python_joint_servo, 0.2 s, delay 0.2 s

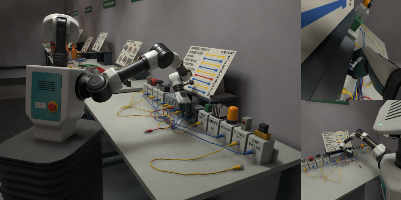R joints -37 136 67 -63 83 -44, 443 -538 53, 1 -1 -100, -81 -59 -1, 21, tips 15 28 124, 24 64 125, 6 64 124, -10 40 61, -22 41 55. Torso joints 193. Base. Camera -838 -619 522, 93 21 -29, 23 -97 3
arm.servo_j([-0.652, 2.366, 1.171, -1.092, 1.457, -0.774])
arm.gripper.move(0.021)
arm.move_thumb(0.015, 0.028, 0.124)
arm.move_index(0.024, 0.064, 0.125)
arm.move_middle(0.006, 0.064, 0.124)
arm.move_ring(-0.010, 0.040, 0.061)
arm.move_little(-0.022, 0.041, 0.055)
torso.move(0.193)
base.move(0.000, 0.000, 0.000)

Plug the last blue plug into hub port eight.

arm.servo_j([-0.620, 2.366, 1.178, -1.101, 1.482, -0.779])
arm.gripper.move(0.022)
arm.move_thumb(0.015, 0.029, 0.124)
arm.move_index(0.024, 0.065, 0.125)
arm.move_middle(0.006, 0.068, 0.126)
arm.move_ring(-0.010, 0.040, 0.064)
arm.move_little(-0.022, 0.040, 0.058)
